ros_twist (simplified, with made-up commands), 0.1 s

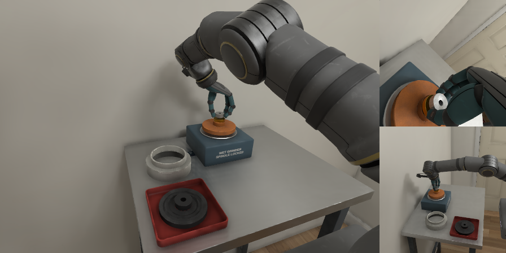R 594 -49 133, 0 0 -100, -10 -99 0, 25, tips 13 21 104, 18 58 105, 3 58 105. Base. Camera 25 270 374, 85 -33 -41, -35 -94 2

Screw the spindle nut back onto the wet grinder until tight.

twist: {linear: {x: -0.006, y: 0.002, z: 0.003}, angular: {x: 0.01, y: 0.00, z: 2.11}}
gripper: {position: 0.028}
thumb: {thumb_x: 0.001, thumb_y: -0.009, thumb_z: 0.002}
index: {index_x: 0.000, index_y: 0.019, index_z: 0.003}
middle: {middle_x: -0.003, middle_y: 0.020, middle_z: 0.004}
cmd_vel: {linear: {x: 0.000, y: 0.000}, angular: {z: 0.00}}
